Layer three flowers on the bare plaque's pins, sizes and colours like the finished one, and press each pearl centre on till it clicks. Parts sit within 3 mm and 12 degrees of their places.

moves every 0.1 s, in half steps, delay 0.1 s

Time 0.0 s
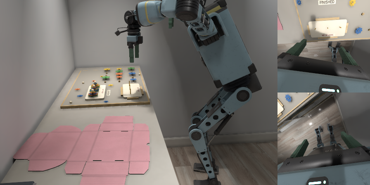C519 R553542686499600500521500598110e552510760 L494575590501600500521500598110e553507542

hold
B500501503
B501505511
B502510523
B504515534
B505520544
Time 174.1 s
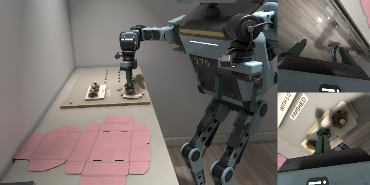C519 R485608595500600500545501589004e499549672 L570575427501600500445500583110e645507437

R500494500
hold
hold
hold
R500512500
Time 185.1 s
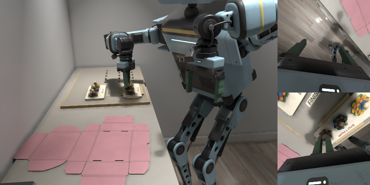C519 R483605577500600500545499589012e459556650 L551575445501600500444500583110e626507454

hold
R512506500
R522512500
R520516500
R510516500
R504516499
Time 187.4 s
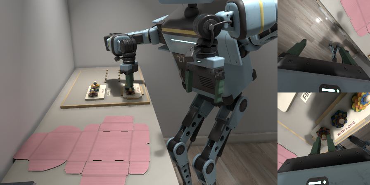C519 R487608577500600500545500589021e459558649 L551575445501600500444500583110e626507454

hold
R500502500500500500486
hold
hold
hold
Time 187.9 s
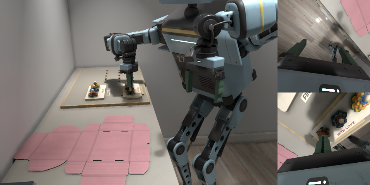C519 R487607577500600500545500589004e459558649 L551575445501600500444500583110e626507454

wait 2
R500504500
R500510500
R500512500
R500516500
R500520500
R500522500
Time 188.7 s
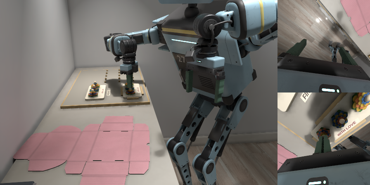C519 R487608577500600500545500589004e459559649 L551575445501600500444500583110e626507454

R500524500
hold
hold
R500510500
R500498500502500498518
R500496500
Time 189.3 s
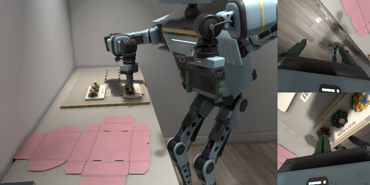C519 R487608577500600500545500589004e459559649 L551575445501600500444500583110e626507454

hold
hold
R500502500
R498512500
R500522500
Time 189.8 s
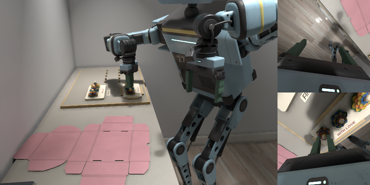C519 R487608577501600501545499589021e459559649 L551575445501600500444500583110e626507454

R500516500
R500506500
hold
R500500500500500500479
hold
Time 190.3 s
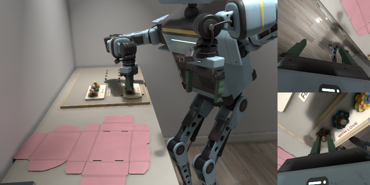C519 R487611577501600501545499589021e459560649 L551575445501600500444500583110e626507454

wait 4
R500498500
hold
R500496500
hold
hold
hold
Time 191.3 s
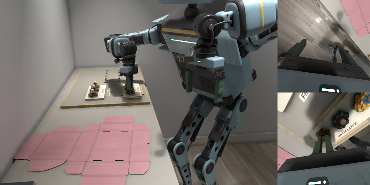C519 R487611577501600500545499589012e459560649 L551575445501600500444500583110e626507454

R500502500
R500504500500500500510
R500504500500500500509
hold
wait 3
R500476500
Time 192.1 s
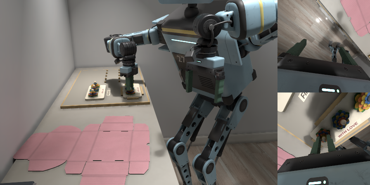C519 R487611577501600500545499589021e460560649 L551575445501600500444500583110e626507454

R500450500
R500424500e493456493
R500406500500500500540
R500398500500500500540
R500406500500500500540
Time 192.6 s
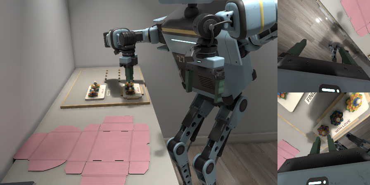C519 R487596577501600500545500589030e458552648 L551575445501600500444500583110e626507454

R500428500500500500535
R500452500e499464496
R500476498e500472500
hold
hold
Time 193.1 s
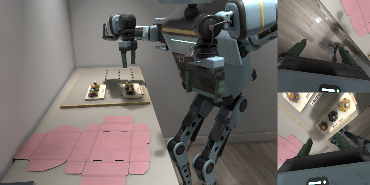C519 R487578577500600500545500589080e458542646 L551575445501600500444500583110e626507454

hold
hold
hold
hold
hold
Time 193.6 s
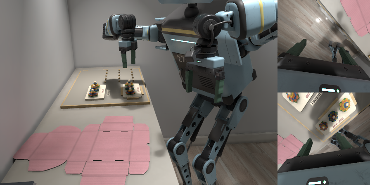C519 R487579576501600500545500589080e458542646 L551575445501600500444500583110e626507454

hold
hold
hold
hold
hold
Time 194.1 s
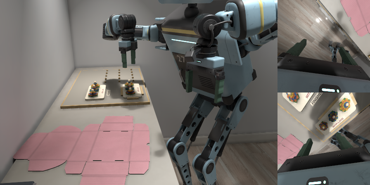C519 R487579576501600500545500589080e458542646 L551575445501600500444500583110e626507454

done
